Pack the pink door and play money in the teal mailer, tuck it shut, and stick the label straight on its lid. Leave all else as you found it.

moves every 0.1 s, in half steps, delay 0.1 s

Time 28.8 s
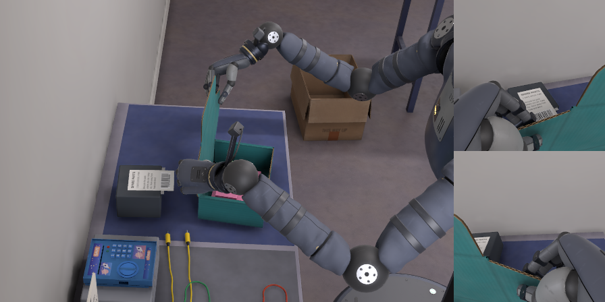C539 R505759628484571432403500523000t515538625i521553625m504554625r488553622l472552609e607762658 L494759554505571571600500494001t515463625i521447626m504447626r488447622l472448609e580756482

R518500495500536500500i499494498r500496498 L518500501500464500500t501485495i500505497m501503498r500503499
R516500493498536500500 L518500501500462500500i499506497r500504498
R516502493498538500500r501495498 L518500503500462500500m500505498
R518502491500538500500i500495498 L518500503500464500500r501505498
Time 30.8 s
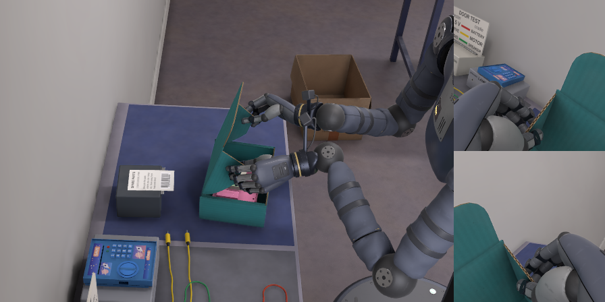C539 R524764613412543479468479592001t518543624i520562627m503556626r488550620l472551609e633780641 L517764564422543546558520579001t520459624i521439627m504445626r488450621l473449609e601775495

R524546501506492538500 L523544489506506538500t499503500i500499500m500499500r500498500l500497500e540506458
R523544511506492534500 L519542479506506534500t499503500i500499499m500497499r500497500l500496500
R515530511505494520500i499486496r500499500 L509528484503504522500t500504500i500499499m500496500r500496500l500495500
R506516506502496506500 L504512494498504508500t498512500i500491498m500487500r500486500l500485500
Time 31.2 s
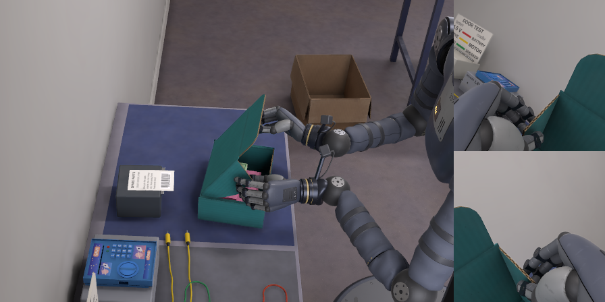C539 R529771614404519478472468591000t517542624i521558626m504553625r488551621l472551609e647781644 L522772561416520550554532578007t519462624i521437627m503443625r488448621l473446609e611777487

Rt495511496i499486495m500497499 L512502495494506504500t497513501m500487500r500488500l499484500
R498508502 L530498492488508507500i500495500m501490500r500490500l500487500
Ri500488495m500498499r500499500 L549492487483512511500t498505500i500499500r500492501l500493500
Rt495513495i500490496 L557480483477518517500t499503500i500499500m500498500r500493501l500496500
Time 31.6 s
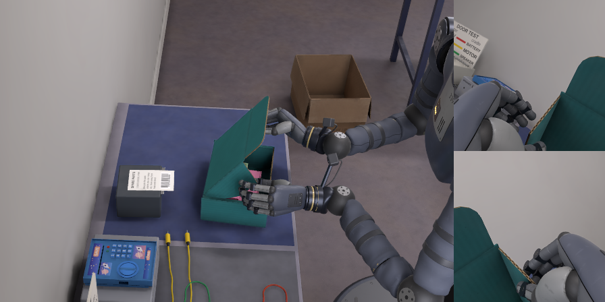C539 R530771614404517477472467590000t517541624i521557626m504552625r488550621l472551609e649781645 L526771559417518553555539574031t516475625i521429626m504430625r488434621l472429609e613776482

L539452482475520519500t499504500i500498500m500497500r500493500l500496500e496466428
Rt494512495i499488496 L513420485475520519500e477456433
L497400488475520517500e465450442
L491392490475518517500e461446446
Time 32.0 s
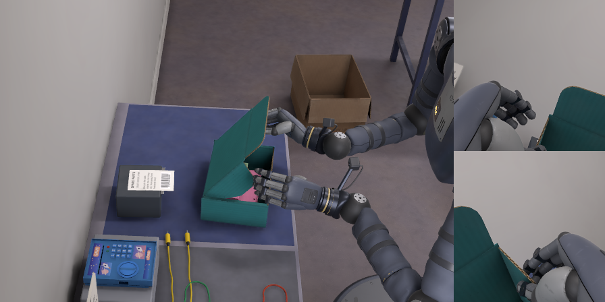C539 R530771614404518477472468590000t517541624i522558626m504552625r488549621l472551609e649781645 L534759556423518561558559556037t515479625i521427626m504427625r488426621l472425609e613770468

L488392495475518519500t500501500e457442450
L486396501475520519500e456442458
L485418527475520519500e451456482
L483444555475520519500e444472511
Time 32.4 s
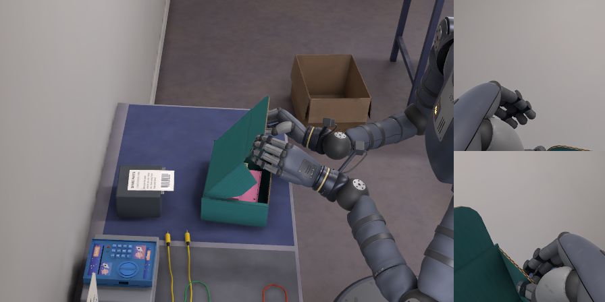C539 R530771614404518477472468590000t517541624i522558626m504552625r488549621l472551609e649781645 L531736556430521568555576534038t515480625i521427626m504427625r488426621l472425609e604757457

R498506502 L476470583475520519500e438488539
L475486599475520517500e435496555
L477492605475520517500e435494563
L477494599477518517500e439488563
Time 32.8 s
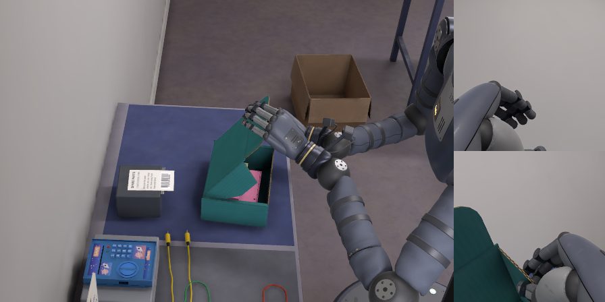C539 R530771614404518477472468590000t517541624i522558626m504552625r488549621l472551609e649781645 L527730575437525574547588510038t515480625i521427626m504427625r488426621l472425609e591754464

L482496581481514515500e451486551
L487498557486510509500
L493500528494506504500
L498500508
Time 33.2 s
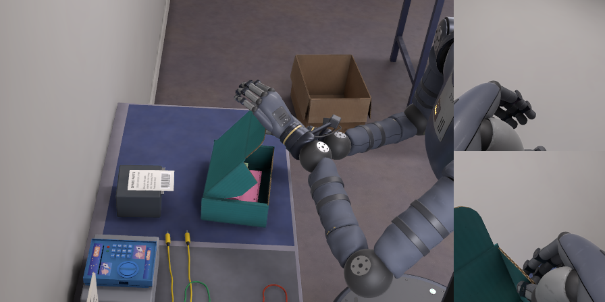C539 R530771614404518477472468590000t517541624i522558626m504552625r488549621l472551609e649781645 L523729591442529576539592495038t515480625i521427626m504427625r488426621l472425609e580751475

hold
hold
L514514507500496498500
Rt495509497i499491497m501499500 L527526513500494500500
Rt498503499i500497499m500499500 L524522509500496500500
